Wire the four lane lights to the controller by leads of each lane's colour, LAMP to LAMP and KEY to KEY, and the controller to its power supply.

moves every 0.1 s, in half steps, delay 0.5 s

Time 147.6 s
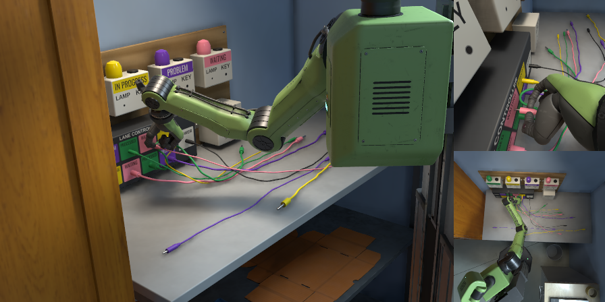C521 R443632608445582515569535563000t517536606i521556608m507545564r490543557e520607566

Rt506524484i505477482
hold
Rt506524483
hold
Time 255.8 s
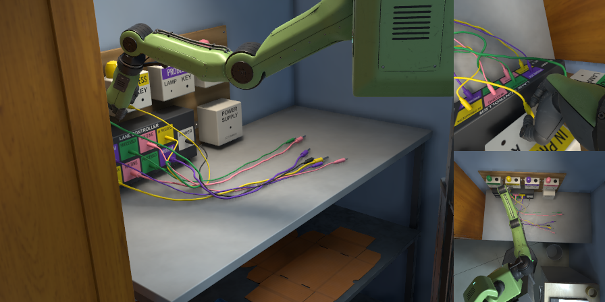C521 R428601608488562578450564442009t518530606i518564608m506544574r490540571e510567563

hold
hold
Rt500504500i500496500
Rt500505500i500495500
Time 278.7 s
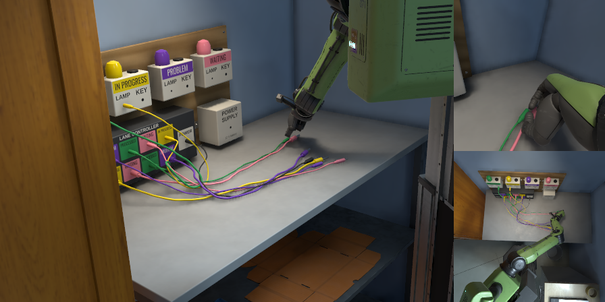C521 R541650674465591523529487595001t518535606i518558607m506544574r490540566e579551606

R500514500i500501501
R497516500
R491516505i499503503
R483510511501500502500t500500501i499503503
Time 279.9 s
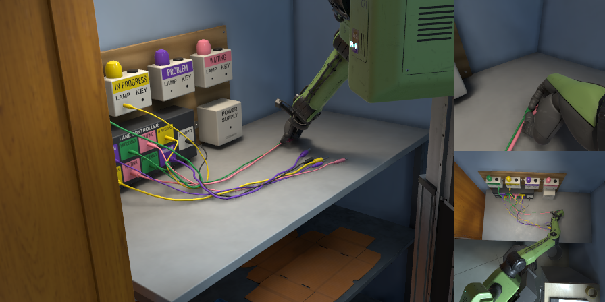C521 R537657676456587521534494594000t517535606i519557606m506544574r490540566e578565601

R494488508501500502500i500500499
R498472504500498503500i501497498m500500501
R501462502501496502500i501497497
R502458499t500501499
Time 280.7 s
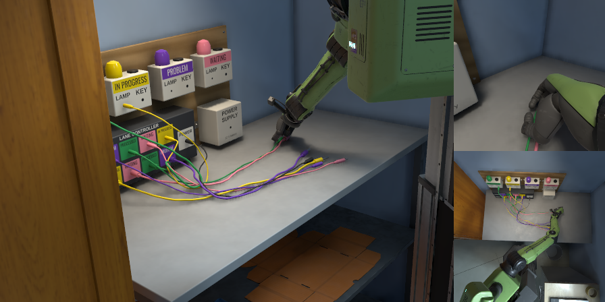C521 R531654680454586523533493594002t518534607i518561609m506543574r490540566e574566600

hold
hold
R502490499508502494500t500491501i499508500
R505480496517504486500
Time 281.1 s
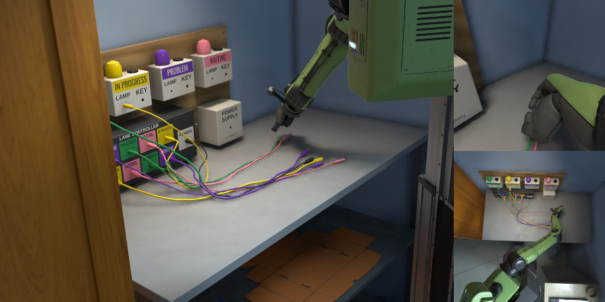C521 R531646680455586523531491595001t518535606i518559608m506543574r490540566e576555606

R506470492523504481500
R511466491526504478500t500497500
R515464493527498473500
R523470496521492466500
R529484504511482460500
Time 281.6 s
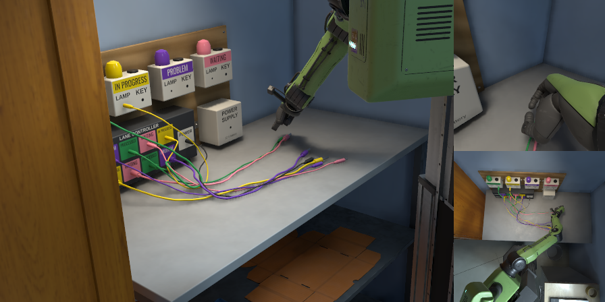C521 R531645680455586523531490595001t518535606i518559608m506543574r490540566e575552606

R535498510501474452500
R538508518496470449500
R538512520495470447500
R541514521492468447500
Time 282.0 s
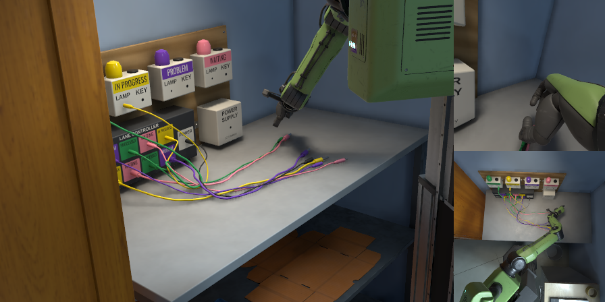C521 R534638679471586541529467590013t518527607i517567608m506543574r490540566e573546609

R540514519490464448500
R540512519487462451500
R538512518486460455500
R538510518485460458500
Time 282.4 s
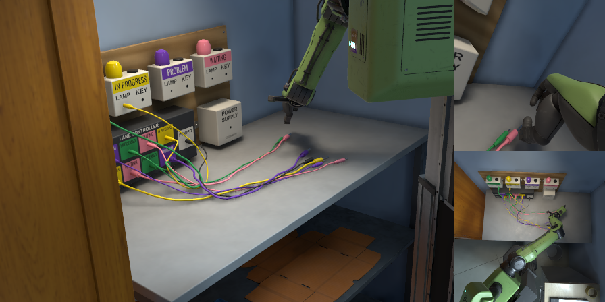C521 R542637681494591542500458591013t518527607i517567608m506543574r490540566e572542610

R534506516485462463500
R530504511488464471500
R525504508492470475500
R521504506495474481500
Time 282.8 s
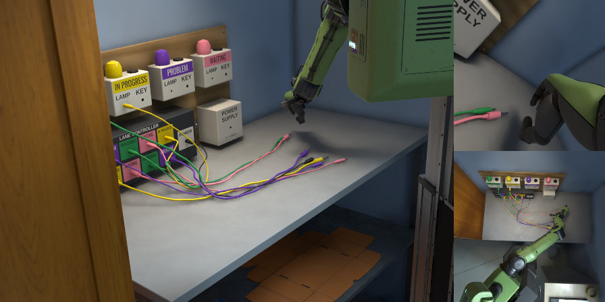C521 R551640685519591537464472589013t518527607i517567608m506543574r490540566e574543609

R515502506496480485500
R508502504499490493500
R503500500
hold
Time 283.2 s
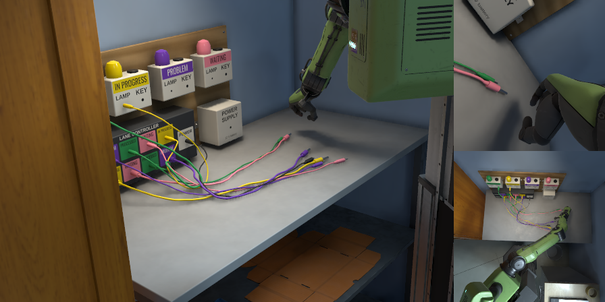C521 R558641688532588535438492578013t518527607i517567608m506543574r490540566e576545609

hold
B500500502
B500500511
B500500528
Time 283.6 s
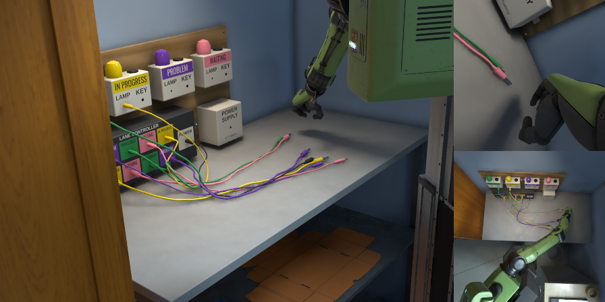C521 R562642690537585538425504566013t518527607i517567608m506543574r490540566e577547608

R496498498 B500500544
R493498498 B500500550
B500500544
B500500527
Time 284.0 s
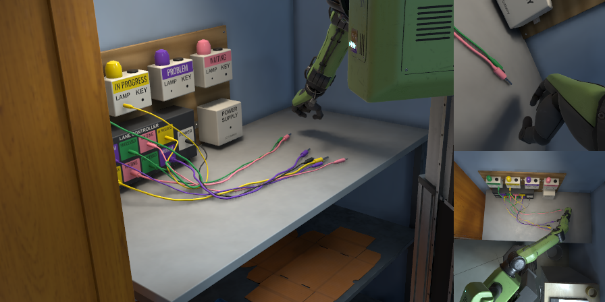C521 R562642690537585538425504566013t518527607i517567608m506543574r490540566e577547608

R506500500
R508500501
hold
R500500500
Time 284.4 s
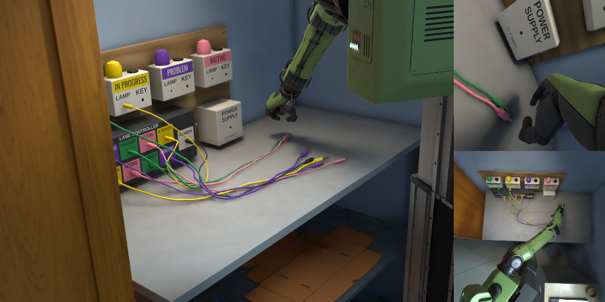C521 R536642685532585542417504556013t518527607i517567608m506543574r490540566e564547606

hold
hold
hold
R500510500e500510500
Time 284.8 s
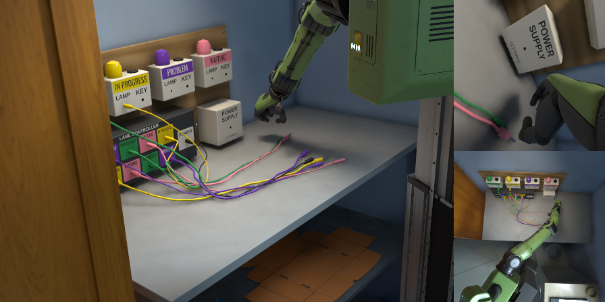C521 R531642683531585543416504554013t518527607i517567608m506543574r490540566e558547605

R500524500e500524500
R500532500e500532500
R498528501e498528501
R500516500
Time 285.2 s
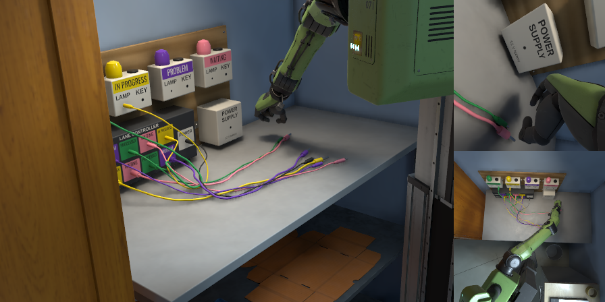C521 R531642684531585543416504554013t518527607i517567608m506543574r490540566e559547605

hold
hold
hold
hold
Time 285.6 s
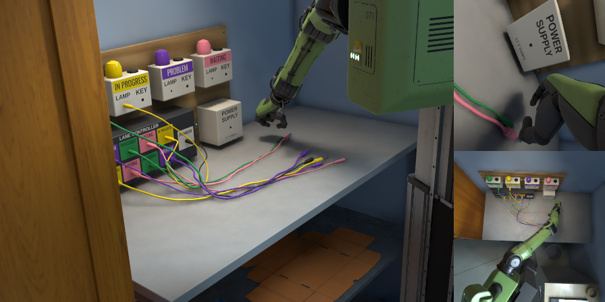C521 R531647684531585543416504554013t518527607i517567608m506543574r490540566e559551605

R499498498
R499496498502500499500
hold
hold
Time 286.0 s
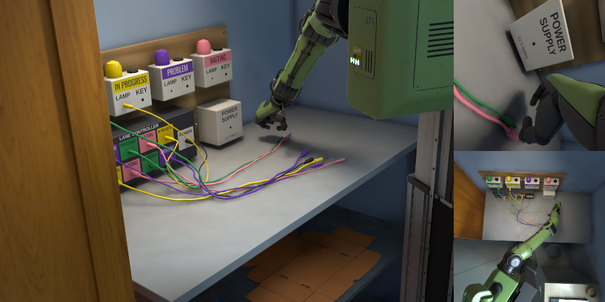C521 R531648684531585543416504554013t518527607i517567608m506543574r490540566e559553605

hold
hold
hold
R503500500
hold
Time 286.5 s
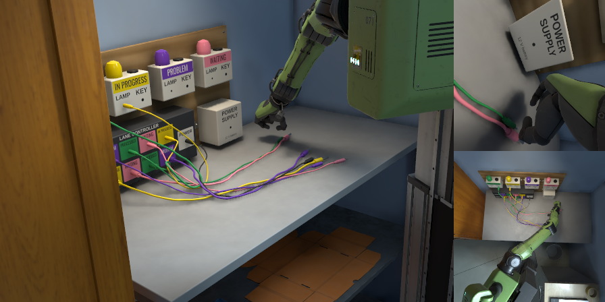C521 R531648683532584544416504554013t518527607i517567608m506543574r490540566e558553605

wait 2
R501500502494498502500t500502499i500498499
R504502502488496505500t500508497i501492497m500500498r500500498
R507504502485494507500t500502499i500498499m500500499r500499500
R506504500485492507500t500508497i501493497m500500498r500500498
R507504499485492507500t500499501i500501501m500500501r500500501
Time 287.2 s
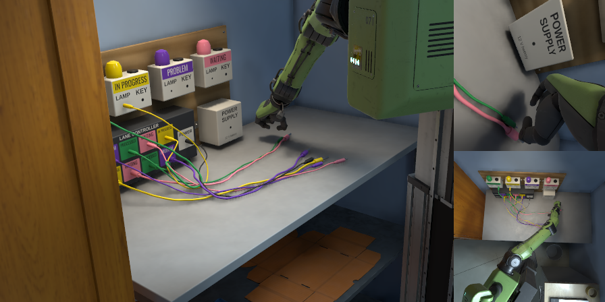C521 R531648684532584544416504554013t518527607i517567608m506543574r490540566e559553605

R507504496486492509500t500502499i500496499m500500501r500501500
R510502494486492509500t501507498i502491497m500500498r500501498
R512502490488492507500t500498501i500501501m500500501r500500501
R511500488489492509500t500497502i499504502
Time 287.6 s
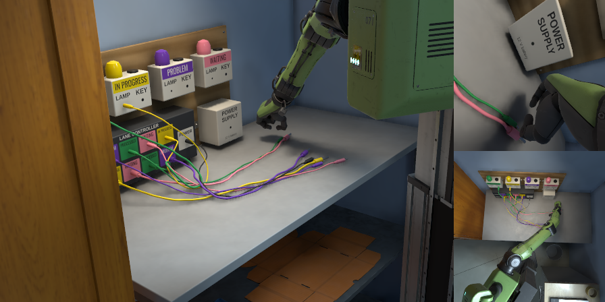C521 R532648684529587540415505552007t518531605i518563607m506543574r490540565e559555604

R510504487489492509500
R508516488496496508500
R504530492505500506500
R502532496508502501500
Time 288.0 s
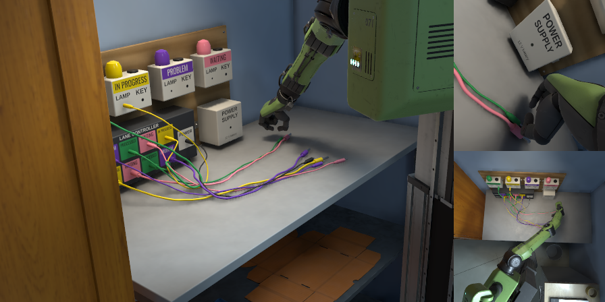C521 R533649683521593530411505545002t518534604i519559606m506543573r490541565e560560603

R500526497510502497500
R493514501510500497500
R485506504510500499500
R479504510508502501500
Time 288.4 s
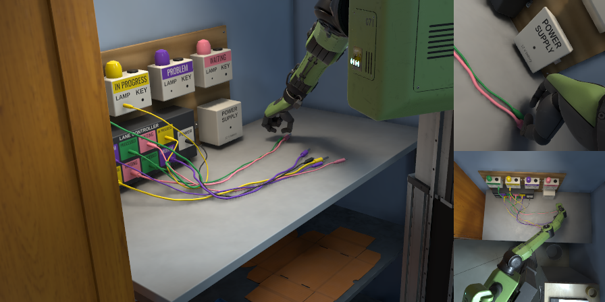C521 R535650681515596525409503541006t518532606i518562607m506543574r490540566e561565601

R478504511508502501500t500499501
R484504509507502499500
R493504504
R498506501503500500500
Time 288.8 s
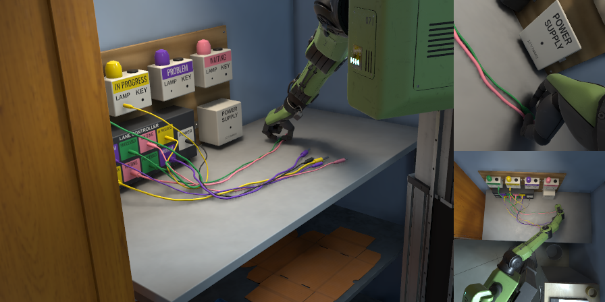C521 R535656680514594532409500541006t518532606i518563608m506543574r490540566e560569599

R500508500504500502500t500499501
R502508499t500499502
hold
hold
